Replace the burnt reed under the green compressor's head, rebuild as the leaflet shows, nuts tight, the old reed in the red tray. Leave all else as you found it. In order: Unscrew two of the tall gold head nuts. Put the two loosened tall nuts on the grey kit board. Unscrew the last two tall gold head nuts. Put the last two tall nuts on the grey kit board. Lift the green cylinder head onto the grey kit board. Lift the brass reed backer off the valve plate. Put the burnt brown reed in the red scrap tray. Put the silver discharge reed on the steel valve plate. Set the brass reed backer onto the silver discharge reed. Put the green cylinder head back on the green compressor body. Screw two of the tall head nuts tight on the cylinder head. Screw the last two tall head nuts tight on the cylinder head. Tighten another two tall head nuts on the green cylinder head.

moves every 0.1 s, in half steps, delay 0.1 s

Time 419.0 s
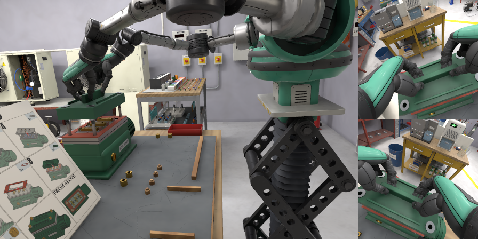C516 R431531462493593463401497511007t516535623i526557625m506557625r490543556l478542551e523500534 L427533440501594534599503489007t514465624i525443626m506442626r490457556l478459551e510480358

R510490503 L510490497
R510492501 L510492497
R510492501500498500500 L510494497500498500500
R510494503 L510494497
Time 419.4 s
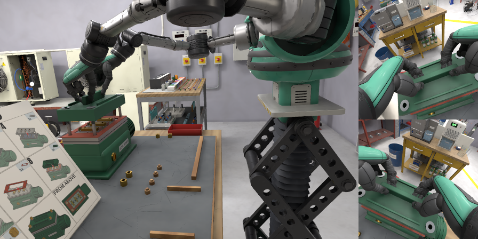C516 R431533462493593463401497511007t516535623i526557625m506557625r490543556l478542551e523501534 L427534440501594534599503490007t514465624i525443626m506442626r490457556l478459551e510480358

R510494503 L510496499
R510494503 L508494499
R510492503 L508494499
R510492503e501498504 L508494499
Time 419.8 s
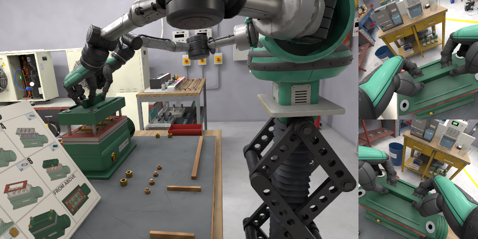C516 R431535462494593464401497510007t516535623i526557625m506557625r490543556l478542551e523502534 L427537440501594534600502490007t514465624i525443626m506442626r490457556l478459551e510481358

R510494503e501498504 L510494497
R510494501e500500502 L510494497
R510492502e500500502 L510492497
R510492503e503500504 L510494499e498498502
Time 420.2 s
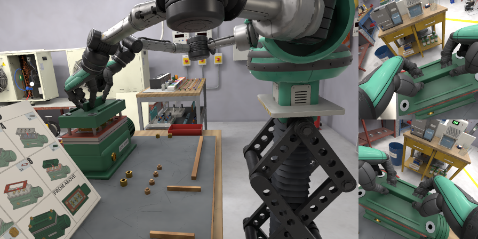C516 R430538462494593464401497510007t516535623i526557625m506557625r490543556l478542551e523503534 L427539440501594534600502490007t514465624i525443626m506442626r490457556l478459551e510482359

R510494503e503500504 L510494499e498498502
R510494503e503500504 L508494499e498500502
R510494502e500502502 L508494497e500502500
R510494503e500502502 L510494497e500502500
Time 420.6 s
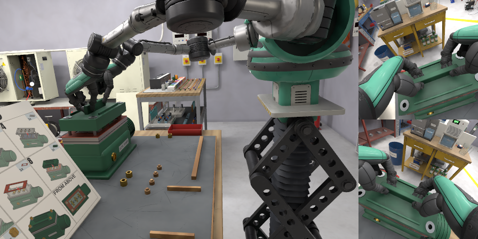C516 R431540462494593464401497510007t516535623i526557625m506557625r490543556l478542551e523504534 L427542440501594534600502490007t514465624i525443626m506442626r490457556l478459551e510483359

R510494503e500502502 L510494497
R510492503e500500502 L510494497
R510492503e500500502 L508494497
R510492503e500500502 L508494499
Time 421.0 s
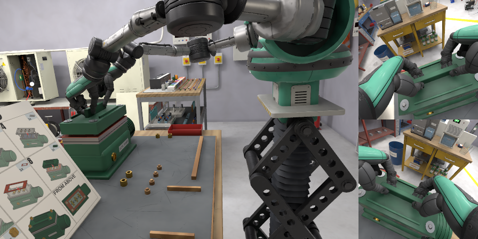C516 R431543462494593463401497510007t516535623i526557625m506557625r490543556l478542551e523505534 L427544440501594534600502490007t514465624i525443626m506442626r490457556l478459551e510484359

R510494503e500500502 L508494499
R510494503e500500502 L510494497
R510494501e502500502 L510494497
R510496501e502500502 L510498497
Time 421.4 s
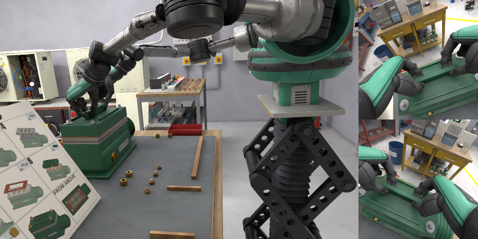C516 R431544462493593463401497510007t516535623i526557625m506557625r490543556l478542551e524506534 L427546440501594534599502490007t514465624i525443626m506442626r490457556l478459551e509485359

R510500502e500502502 L508502497
R508502503e500502502
R506484501500500500500 L506484497500500500500
R506484501
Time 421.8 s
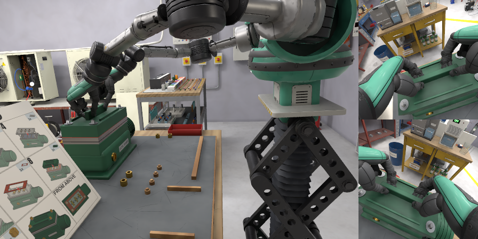C516 R431545462493593463401496510007t516535623i526558625m506557625r490543556l478542551e524506534 L427546440501594535599503490007t515465624i525443626m506442626r490457556l478459551e509485359

hold
hold
hold
hold
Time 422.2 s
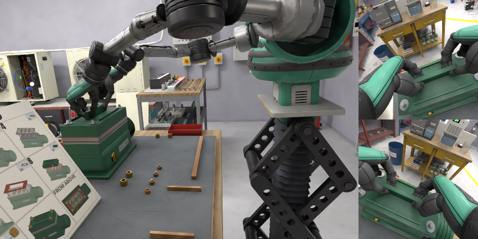C516 R431544462493593463401497511007t516535623i526557625m506557625r490543556l478542551e524506534 L427546440501594535600502490007t514465624i525443626m506442626r490457556l478459551e509485359

R508484503 L508484497
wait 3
R506494501t505538479i494480491m499483490 L506494501t506461478i495522489m499520488
R508494501t501517494i497491497m500492496 Lt502482494i498510497m499509496
Rt500499500i501500500m499500500 Lt501500500i501500500m501500500
Ri501501500m497501500 L506496499t501501500i501499500m501499500
